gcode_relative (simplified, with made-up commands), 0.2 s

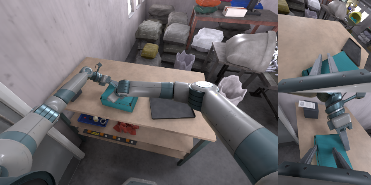R 633 267 106, 40 49 -77, 86 -48 14, 68. L 762 249 83, 35 -69 -63, -47 -71 52, 23. Base. Camera 135 14 739, 65 9 -75, 14 -99 0

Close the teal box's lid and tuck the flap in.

T1 G91 G1 X1.4 Y-0.4 Z-7.7 A1.0 B7.7 C0.1 S67.6
